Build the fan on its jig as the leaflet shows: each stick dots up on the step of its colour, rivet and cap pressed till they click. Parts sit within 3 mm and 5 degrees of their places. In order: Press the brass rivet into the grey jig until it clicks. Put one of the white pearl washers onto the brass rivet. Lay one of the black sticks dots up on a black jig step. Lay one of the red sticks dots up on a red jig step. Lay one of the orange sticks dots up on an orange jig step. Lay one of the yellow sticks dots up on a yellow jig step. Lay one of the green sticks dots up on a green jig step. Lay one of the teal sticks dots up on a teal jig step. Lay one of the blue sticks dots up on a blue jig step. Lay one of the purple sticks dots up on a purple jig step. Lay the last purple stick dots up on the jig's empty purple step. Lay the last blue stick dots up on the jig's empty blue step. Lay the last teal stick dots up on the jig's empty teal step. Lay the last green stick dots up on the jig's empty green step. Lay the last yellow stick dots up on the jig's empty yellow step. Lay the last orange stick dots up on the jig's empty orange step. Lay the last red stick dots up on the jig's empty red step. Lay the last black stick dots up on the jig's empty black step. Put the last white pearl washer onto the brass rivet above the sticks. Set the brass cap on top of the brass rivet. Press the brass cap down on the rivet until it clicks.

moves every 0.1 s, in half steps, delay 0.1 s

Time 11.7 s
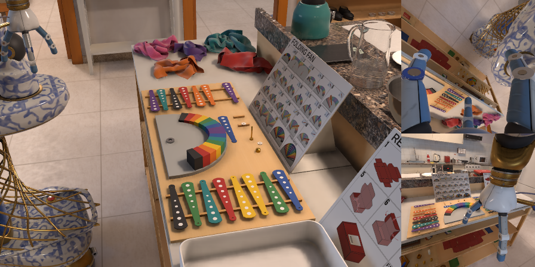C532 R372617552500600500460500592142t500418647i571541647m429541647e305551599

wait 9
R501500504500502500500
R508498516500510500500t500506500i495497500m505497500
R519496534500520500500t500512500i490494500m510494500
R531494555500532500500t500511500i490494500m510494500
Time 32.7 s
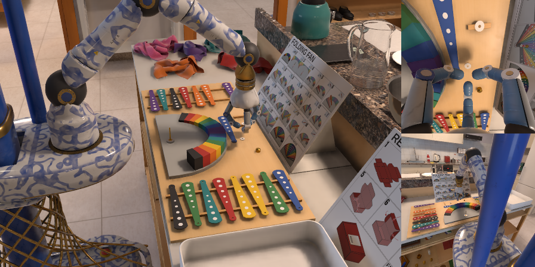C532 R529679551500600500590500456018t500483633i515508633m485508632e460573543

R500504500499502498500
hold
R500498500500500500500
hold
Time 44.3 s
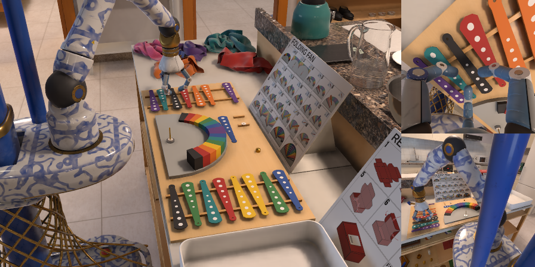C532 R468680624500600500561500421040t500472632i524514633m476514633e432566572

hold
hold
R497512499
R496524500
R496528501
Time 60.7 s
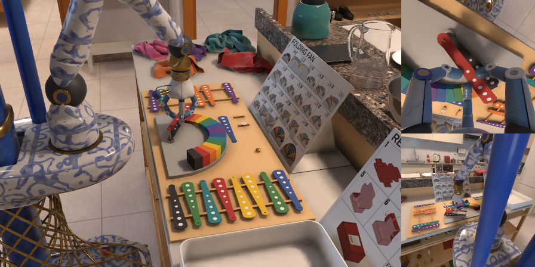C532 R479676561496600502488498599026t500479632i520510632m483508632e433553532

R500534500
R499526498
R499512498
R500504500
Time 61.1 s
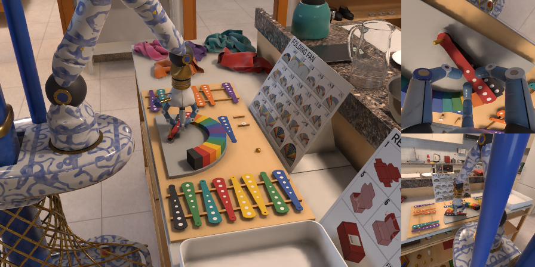C532 R479683561496600502488498599025t500479632i520510632m483508632e438556533

hold
hold
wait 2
R500500500
R500502500t500499499i497499498m501501499
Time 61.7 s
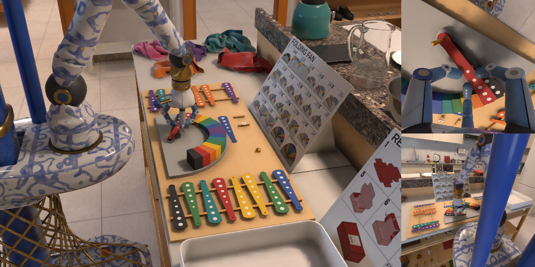C532 R479683561496600502488498599025t500479632i520510632m483508632e439556533

Rt500496500i501502499m496504500
Rt500493501i504503500m493506501
R502500499i505504501m493506502
R504498499t500496501
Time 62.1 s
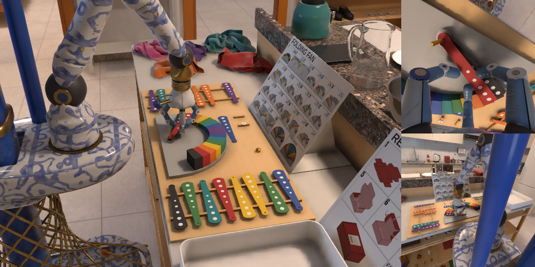C532 R479683561496600502488498599034t500474632i522512632m479512632e439556533

R503486501
R503472508500498500500
R512454526500492500500
R521442550499488498500
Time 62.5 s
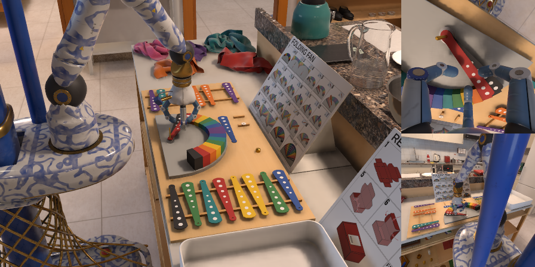C532 R480679562496600502486498599041t500472633i525514633m476514633e437555533

R532454580501482497500
R540472602501476497500i499500500
R546490613499474498500
R548498617499472498500
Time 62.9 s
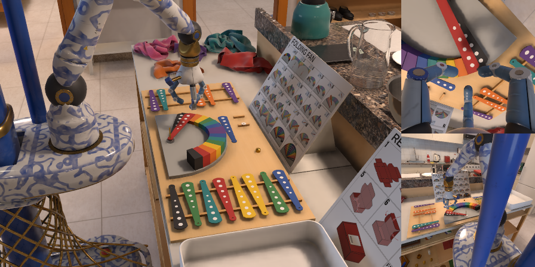C532 R487670581498600501471498596041t500472633i524514633m476514633e438556537

R547502621501472497500
R547502621502472495500
R546510619502472495500
R545520611500474496500
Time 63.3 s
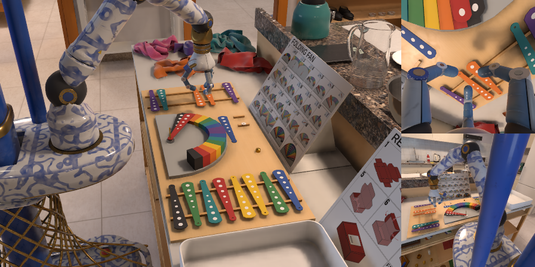C532 R497670607499600500452499588040t500472633i524514633m476514633e451567549

R539536592500478496500
R528548571501484497500
R517538541503490497500
R507524519
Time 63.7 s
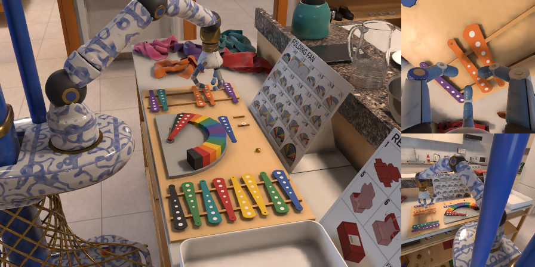C532 R504678625500600499439500579040t500472633i524514633m476514633e460583563

hold
hold
R502500499
hold
hold
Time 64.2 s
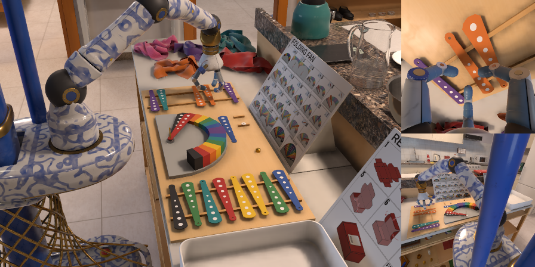C532 R505680627501600501439500579040t500472633i524514633m476514633e461585565

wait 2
R500512500
R498522501499500503500
R497528499
R499526498
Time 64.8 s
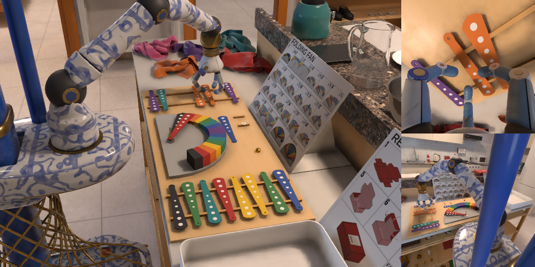C532 R504683627500600500439500579040t500472633i524514633m476514633e462587566

R499520498
R500512500
hold
hold
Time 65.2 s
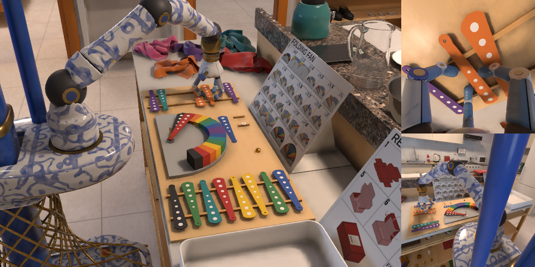C532 R504687627500600500439500579040t500472633i524514633m476514633e463589566

Rt500503500i498498500m503498500
Rt500505500i496497500m504497500
Rt500505500m505497500
Rt500504500i496498500m505497500
Rt500503500i499500500m505498500
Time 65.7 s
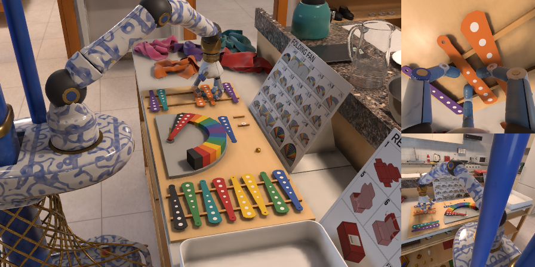C532 R504688627500600500439500579032t500476633i521512633m479512633e463589566

Rt500503500
Rt500504500
Rt500501498i495497497m505498497
R498498501t500501498i494496497
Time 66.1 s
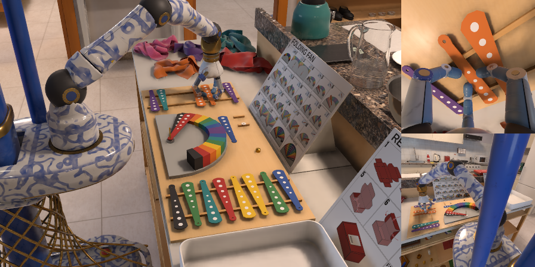C532 R504687627500600500439500579028t500479633i521512633m482510633e463588566

R497486497500502500500t500502498i493496497m505497497
R496470489500504500500
R487442471500508500500
R479422450501514502500
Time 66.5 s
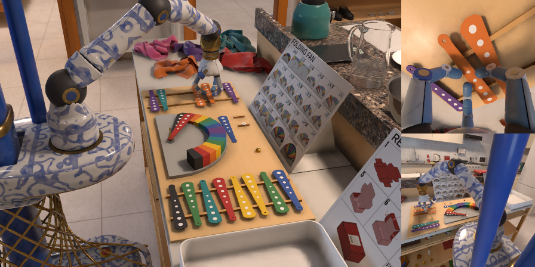C532 R504684626500600500440500580025t500479632i520511633m483508632e462586565

R468428426501522502500
R461448406501528502500
R453472391500532504500
R450490382500534504500
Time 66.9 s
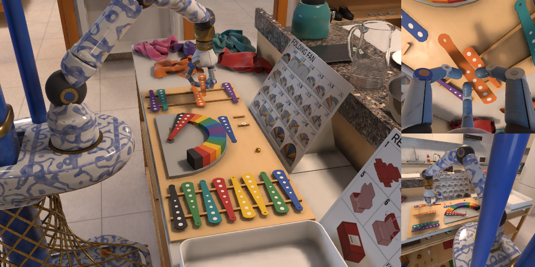C532 R497670611500600502453499588025t500480632i520511633m483507632e453569553

R448498378500536504500
R446498377500536504500
R445500375500536506500
R447502379498534507500
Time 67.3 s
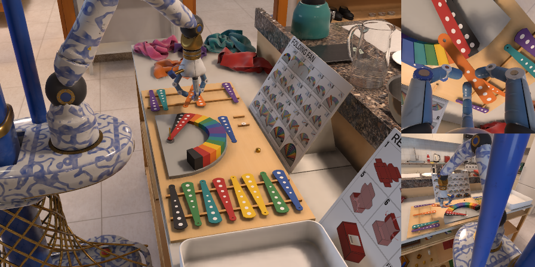C532 R487669585499600503477497597025t500480632i520511633m484507632e439557539

R454506393498530505500
R462512416500526504500
R476514447499516503500
R492510477
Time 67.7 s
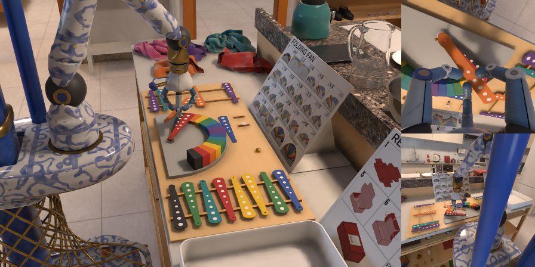C532 R477670562497600504501496600025t500480632i520511633m484507632e427551531

R497506492498502501500
hold
R500500500498500501500
hold
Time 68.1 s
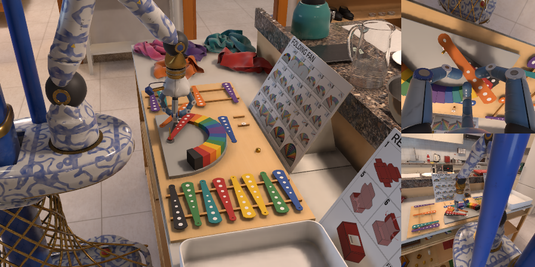C532 R475672559496600504504497600025t500480632i520511633m484507632e427551531

hold
hold
hold
R513500500501500502500
R524502502
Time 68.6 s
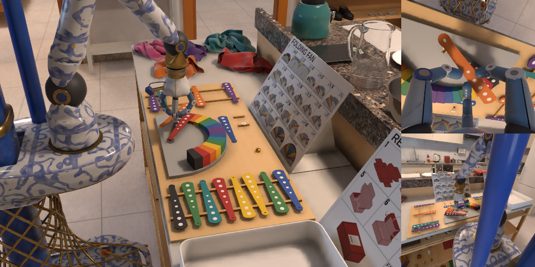C532 R476672559496600503503497600025t500480632i520511633m484507632e427551531

R526506501
R522508502500498500500
R511510502
R504510500
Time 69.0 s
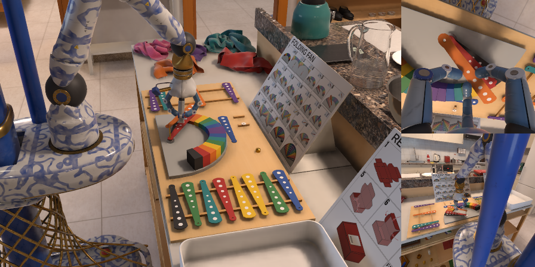C532 R480673559495600503503497600025t500480632i520511633m484507632e432553531

R500508500
R500506500
hold
hold
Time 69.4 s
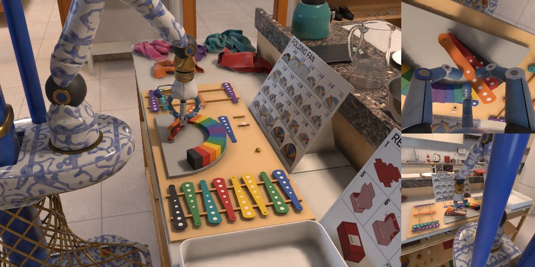C532 R481675559495600503502497600024t500480632i520511633m484507632e434553531

hold
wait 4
R500510500
R500522500
R500530500
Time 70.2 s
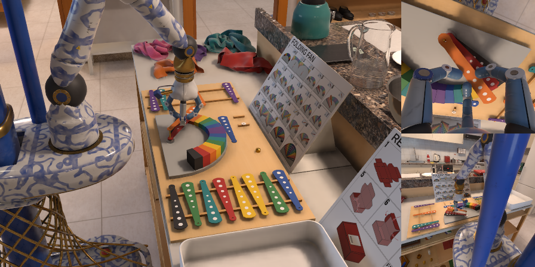C532 R481676559495600503503497600024t500480632i520511633m484507632e435554531

R500532500
R500522500
R500512500
hold
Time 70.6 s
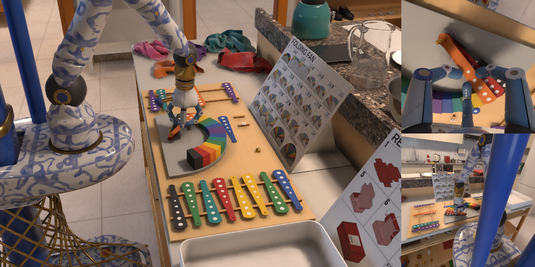C532 R481682559495600503503497600024t500480632i520511633m484507631e439556532

hold
hold
R498500501t500501500i495498498m503501499
R500502500t500497500i499500499m499503500
Rt500493501i503502500m494506501
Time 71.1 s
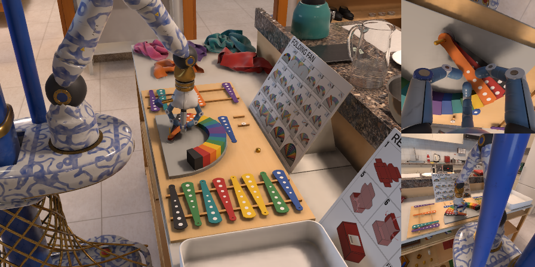C532 R481683559495600503503497600024t500480632i520511633m484507632e440556532

Rt500492502i504503500m492507501
R501500497t500495501i505503500m492506501
R501498497t500498500i503502500m496503501
R503488497i501501500m499501500
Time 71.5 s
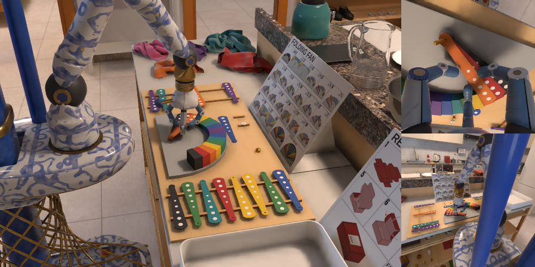C532 R481683559495600503503497600038t500473633i523513633m477513632e440556532

R506472493500498500500
R515454477500494500500
R528444455502490499500
R544456430501484497500
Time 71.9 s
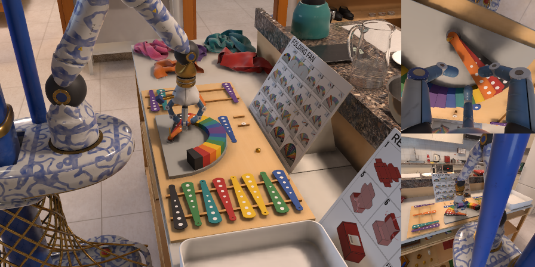C532 R483677557495600503500497600040t500472633i525514633m476514633e436554530

R558476410499478498500
R565492399499476498500
R568498396499474496500
R567500394499474496500
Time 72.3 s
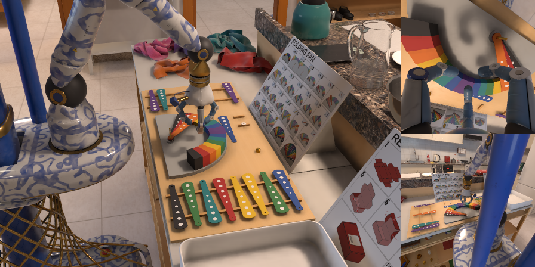C532 R495670538496600503485496599040t500472633i525514633m476514633e437555523

R567500394499474496500
R568500391499474496500
R568502391497474497500e540534459
R569502393497476497500
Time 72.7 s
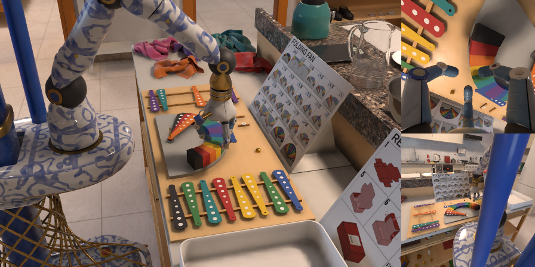C532 R510670515498600502466497594040t500472633i525514633m476514633e445561512

R570502395499476496500
R568510396498476494500
R564522402498476494500
R553538418497480497500
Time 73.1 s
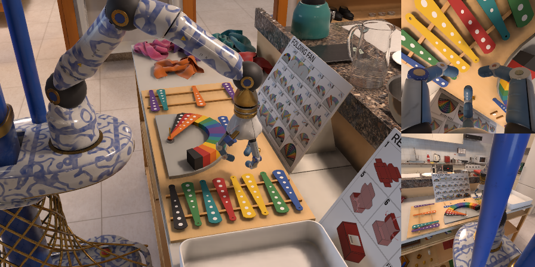C532 R525671491499600501449498586040t500472633i525514633m476514633e454571502

R542548440497484497500
R525538465
R510522488
R504510499499498498500
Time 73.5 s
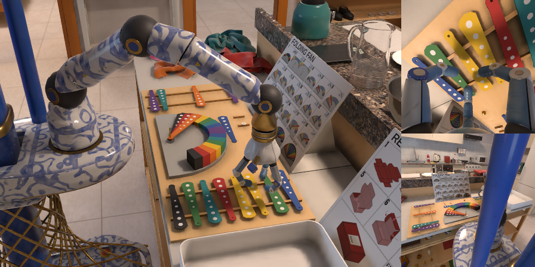C532 R534679477500600500439500579040t500472633i525514633m476514633e462583494

hold
hold
hold
hold
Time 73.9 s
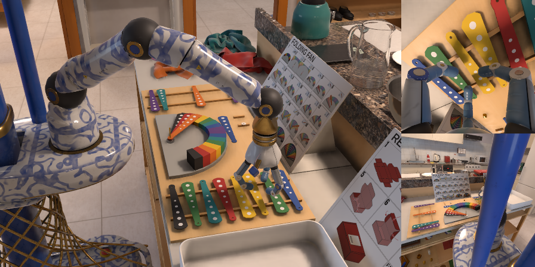C532 R535681477500600500438500579040t500472633i525514633m476514633e462584494

hold
R498510501
R496522501
R496526500
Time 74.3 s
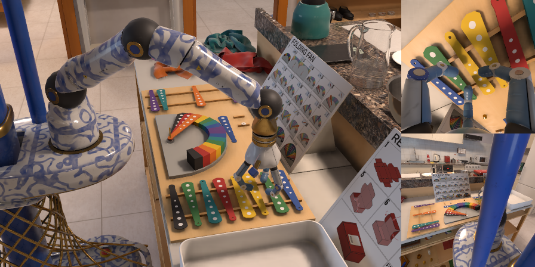C532 R535682477501600500438500579040t500472633i525514633m476514633e462584494

R496526500
R497520499500502500500
R500512500
hold
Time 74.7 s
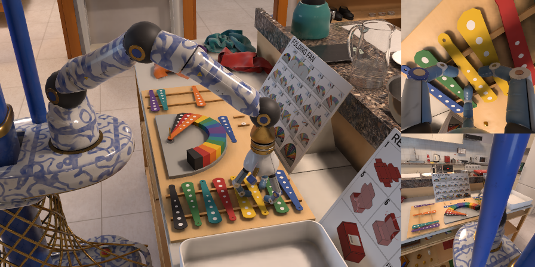C532 R534687477500600500439500579040t500472633i524514633m476514632e463586493

hold
Rt500504500i498499500m502499500
Rt500506500i496498500m504497500
hold
Rt500503500i496498500m504497500
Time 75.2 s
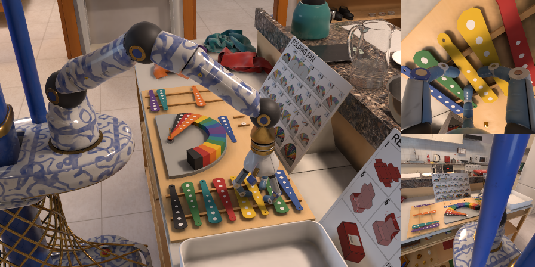C532 R534687477500600500439500579035t500475633i523513632m477513633e464586493

Rt500503500i496498500m504498500
Ri501500500m504498500
Rt500499500i499499500m501500500
Rt500501498i495497497m504498497
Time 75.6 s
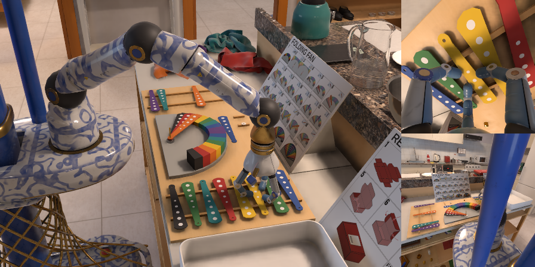C532 R534687477501600500439500579028t500479633i521512633m482510633e464586493

R498498501
R497488503t500503498i494496497m505498497
R495470508500502500500m504499498
R483444523501508502500
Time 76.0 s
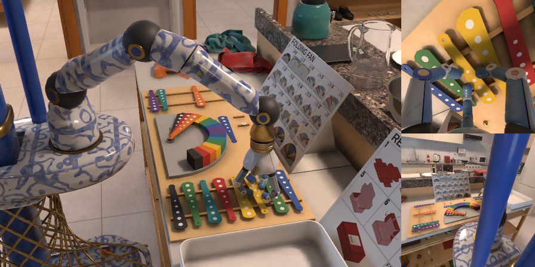C532 R534685478501600500439500579027t500479632i520511632m482509631e463585493

R470426541501512502500
R459430562501518502500
R448446579501524502500
R436468592501528504500
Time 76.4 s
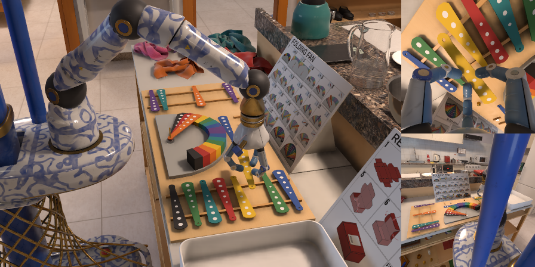C532 R526671488500600500449500586027t500479632i520511632m482509631e456574499

R431488600501530504500
R428498606503532503500
R426500606503532503500
R426498606501532504500
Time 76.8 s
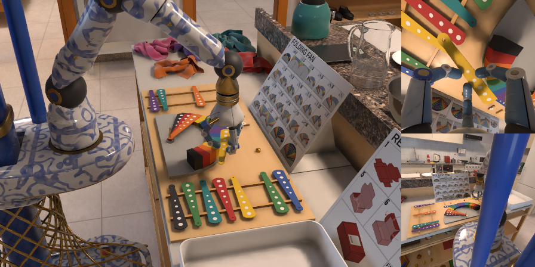C532 R511669510500600501469499595026t500479632i520511632m482509631e445561511

R426498606501532504500
R426500606501532504500
R428500604501532504500
R428500606502532506500
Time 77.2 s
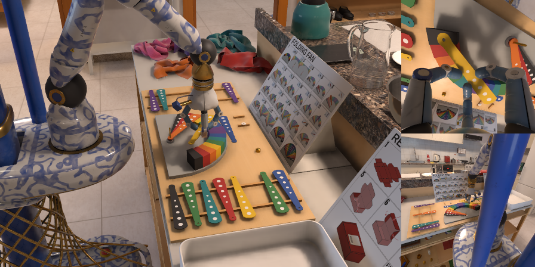C532 R495669533498600502493498600026t500479632i520511632m482509631e435554522

R429502603502530506500
R441508588501526504500
R451512569503522501500
R469514543503514501500
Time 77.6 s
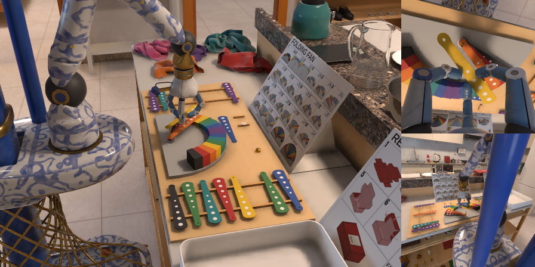C532 R481670554497600503515498599026t500479632i520511632m482509631e428551529

R488510519
R498506505
hold
hold
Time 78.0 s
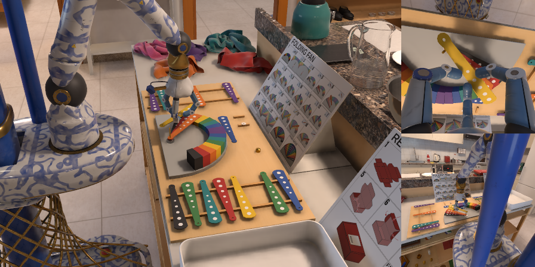C532 R478672558497600503519497598026t500479632i520511632m482509631e428551531

hold
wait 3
R513500500
R523502500501500502500
R527506498
